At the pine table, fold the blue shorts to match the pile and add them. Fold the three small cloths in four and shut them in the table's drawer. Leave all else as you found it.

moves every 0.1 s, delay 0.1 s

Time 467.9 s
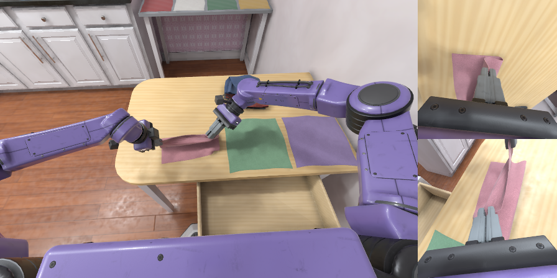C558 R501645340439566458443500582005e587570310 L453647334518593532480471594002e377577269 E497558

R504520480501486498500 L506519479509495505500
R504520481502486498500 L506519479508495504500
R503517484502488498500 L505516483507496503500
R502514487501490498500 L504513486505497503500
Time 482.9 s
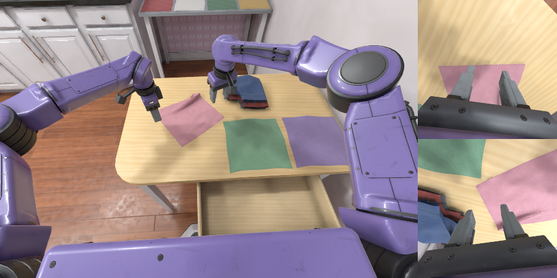C558 R510630378494599511413500451048e567553311 L449639362499600500454500589047e400570295 E497558

R498500498498483498500e499503500 L540523480500489499500e510517506
R498500498498483498500 L535522481500489500500
R498500498498483499500e498507502 L529522484500489500500
R498500498498483499500 L524520487500490500500
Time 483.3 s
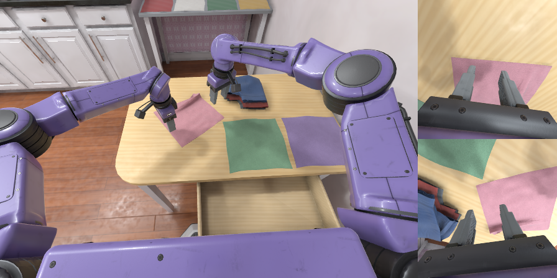C558 R510630378494600508424500435045e566555311 L462647355500600500443500582044e403576297 E497558

R498500497497482498500 L518519490500492500500
R498499497497481497497 L514518492500495500497
R497500497497481496500 L510517494500498500497
R497500497497481496500 L508517494500499500497
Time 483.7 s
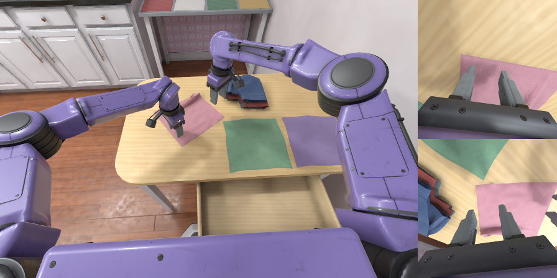C558 R509629377495600503438500421042e565557312 L468653352500600500437500577041e406579298 E497558

R497500497498483496500 L505514496
R497500497498487497500 L503511498
R498500498499492498500 L501511499
L501512500
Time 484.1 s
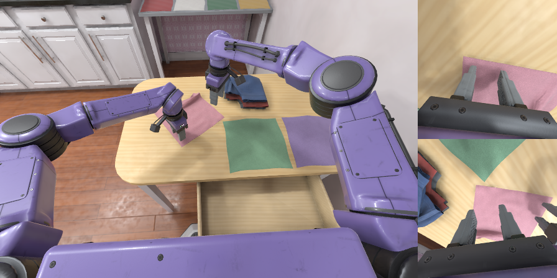C558 R508630376499600500453500412042e562558312 L469657351500600500436500577041e407582298 E497558

L500511500
L500508500
L500505500
hold
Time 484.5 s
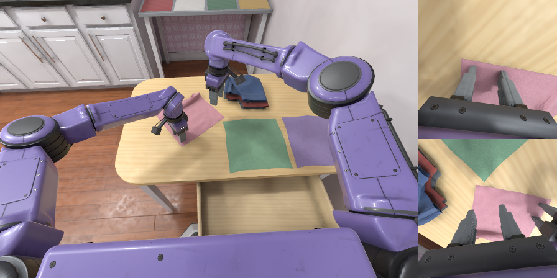C558 R508630376500600500455500411042e561558312 L470660351500600500436500577041e408583298 E497558

hold
hold
R499501500500496500500 L499502495
R498502500500493500500 L498502489
R495503500500487500500e498508502 L496502481
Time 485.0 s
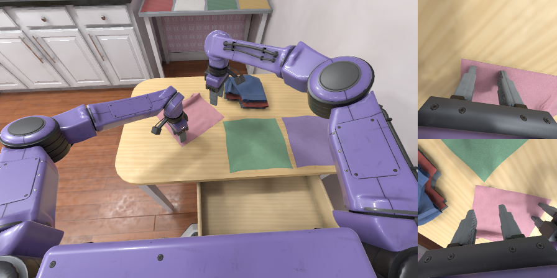C558 R508630376500600500455500410042e561559312 L470660351500600500436500577041e408583299 E497558

R493504500500483500500 L494502474
R492505500500480500500 L493502470
R491505500500480500500 L493502469
R492505501500479500500 L493502468
